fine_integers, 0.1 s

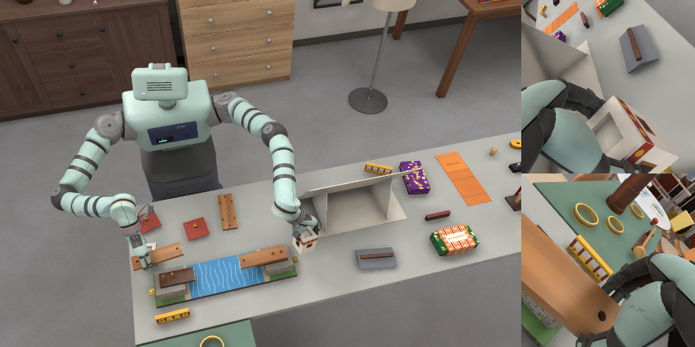R 626 -158 141, 1 5 -100, 99 12 2, 44, tips 12 9 104, 18 66 105, 3 66 105. L 686 374 167, 13 -11 -98, 22 -96 14, 50, tips 12 -8 105, 18 -70 105, 4 -71 105. Base. Camera 1390 32 1445, -61 16 -78, 25 97 0
62586,-15828,14128,-20716,-23325,-706,4449,1213,869,10449,1783,6558,10514,282,6598,10546,68618,37352,16719,29861,3536,1820,5034,1197,-772,10462,1798,-7039,10527,404,-7094,10515,0,0,0

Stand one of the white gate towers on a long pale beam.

63846,-14721,15497,-21006,-23047,-844,2958,1309,3078,10141,1744,5221,10294,315,5788,10320,68616,37340,16762,29856,3536,1822,3554,1365,-3123,10063,1734,-5479,10328,414,-6138,10323,1,-12,0
